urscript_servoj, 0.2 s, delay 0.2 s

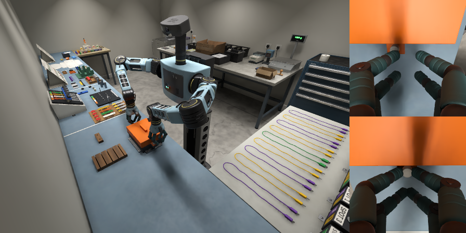R joints 99 56 -123 131 -103 67 -105, 340 -187 74, 0 0 -100, 100 0 0, 9, tips 18 -13 130, 19 12 131, -19 4 131, -19 -7 131. L joints 98 37 -118 130 -100 69 -87, 317 98 88, 0 0 -100, -100 0 0, 22, tips 19 19 131, 19 -19 131, -19 -19 131, -19 19 131. Torso joints 716. Base. Camera 667 739 768, -49 -65 -57, -79 62 -3
servoj([1.7317, 0.9778, -2.1472, 2.2808, -1.7971, 1.1773, -1.8245]) # right
rq_move(234) # right
set_thumb([0.018, -0.013, 0.130]) # right
set_index([0.019, 0.012, 0.131]) # right
set_middle([-0.019, 0.004, 0.131]) # right
set_ring([-0.019, -0.007, 0.131]) # right
servoj([1.7125, 0.6397, -2.0513, 2.2688, -1.7431, 1.2004, -1.5101]) # left
rq_move(205) # left
set_thumb([0.019, 0.019, 0.131]) # left
set_index([0.019, -0.019, 0.131]) # left
set_middle([-0.019, -0.019, 0.131]) # left
set_ring([-0.019, 0.019, 0.131]) # left
set_torso([0.716])
set_base([0.000, 0.000, 0.0000])

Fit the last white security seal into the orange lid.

servoj([1.7290, 0.9805, -2.1503, 2.2809, -1.8027, 1.1744, -1.8254]) # right
rq_move(255) # right
set_thumb([0.018, -0.004, 0.127]) # right
set_index([0.019, -0.003, 0.124]) # right
set_middle([-0.019, -0.010, 0.123]) # right
set_ring([-0.019, 0.008, 0.123]) # right
set_base([0.000, 0.000, 0.0004])
